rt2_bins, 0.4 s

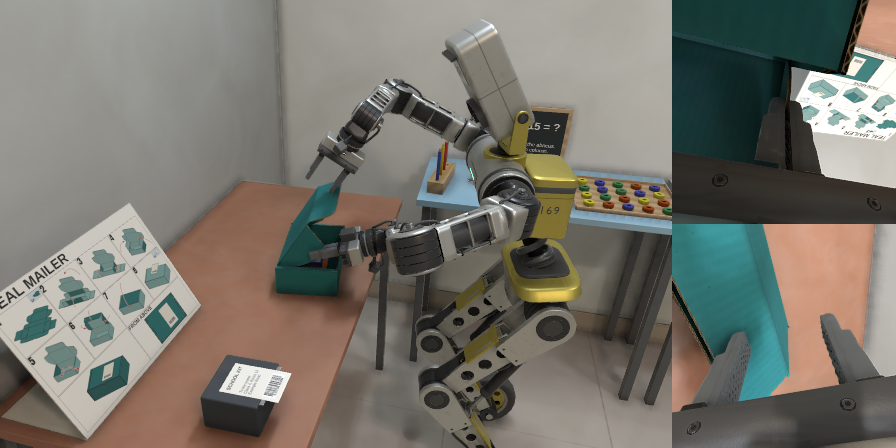R 496 25 1011, 54 0 -84, 84 0 54, 60. L 497 165 877, 96 1 -27, -2 100 0, 2. Base. Camera 337 1300 1565, 8 -88 -47, -100 -10 0

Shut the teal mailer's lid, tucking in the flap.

0 133 128 89 127 154 129 128 128 128 128 128 128 128 254 128 128 128
